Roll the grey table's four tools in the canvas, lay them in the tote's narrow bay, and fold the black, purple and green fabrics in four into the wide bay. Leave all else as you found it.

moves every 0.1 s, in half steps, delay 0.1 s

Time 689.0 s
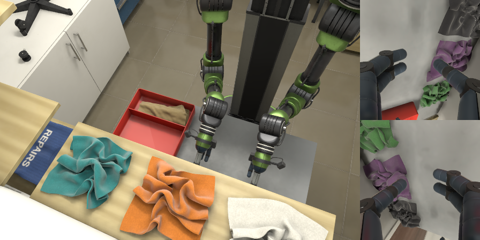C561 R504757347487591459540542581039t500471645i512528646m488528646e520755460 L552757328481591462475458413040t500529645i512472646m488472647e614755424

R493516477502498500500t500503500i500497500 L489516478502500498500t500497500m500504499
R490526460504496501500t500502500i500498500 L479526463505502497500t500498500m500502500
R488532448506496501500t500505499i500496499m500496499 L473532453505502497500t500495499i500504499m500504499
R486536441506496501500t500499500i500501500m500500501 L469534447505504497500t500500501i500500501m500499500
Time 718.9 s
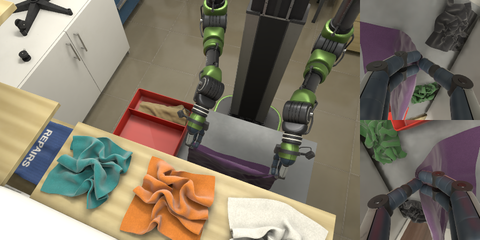C561 R496739357485591462549540577000t500494643i512507645m488507645e521696479 L570737327485591462484460410000t500507643i512492645m488492645e625696439

R493522477 L491522476
R491524476 L491524476
R491522476 L491524476498500500500
R491522478498500500500 L491522476
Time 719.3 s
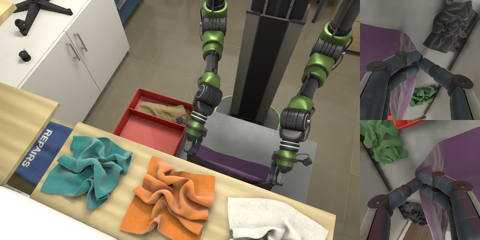C561 R494744353485591462549541577000t500494643i512507645m488507645e520696474 L569741323485591462484460410000t500507643i512492645m488492645e623696435

R491522478 L491522478
R491522478 L491522478
R491522476 L491522478
R491522476498500502500 L491524476
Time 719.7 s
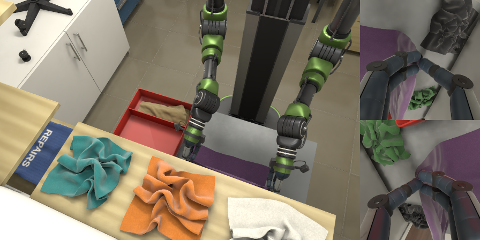C561 R493748348485591461549541577000t500494643i512507645m488507645e520696470 L567746318485591462484459410000t500507643i512492645m488492645e621696431

R491524476 L491522476498500502500
R491522476 L491522478
R493518481 L492518483
R496512487 L496512487
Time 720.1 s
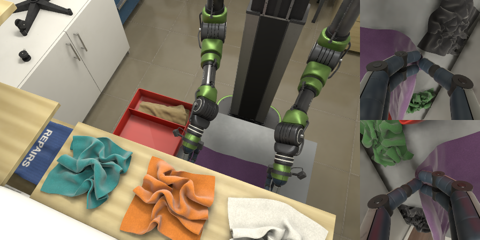C561 R491752344484591461549542577000t500494643i512507645m488507645e519696465 L565750314485591461484459410000t500507643i512492645m488492645e619696427

R499506496 L499506494
R500502500
hold
hold
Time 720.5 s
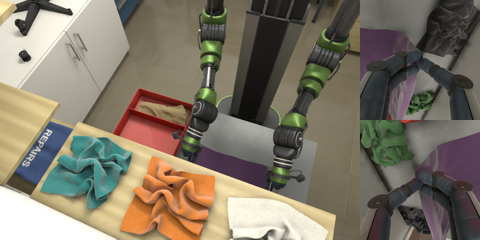C561 R490754342484590460548542577000t500494643i512507645m488507645e519696463 L565751313485591461484459410000t500507643i512492645m488492645e618696425

hold
R498504500 L498504498
R497508495 L497510495502500498500
R495516491502500500500 L497518495
R496520489502500498500 L498524500504500499500
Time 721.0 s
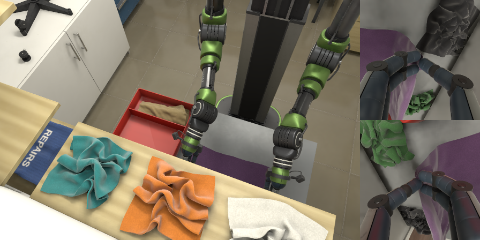C561 R490755342484590460549542577000t500494643i512507645m488507645e519695462 L565752312485591461484459410000t500507643i512492645m488492645e617696425

R497522495504500499500 L501524508506502499500
R499524504504498499500 L506522517507502497500
R502522512506498499500 L507518523507502497500
R503518519506498499500 L508518527507502497500
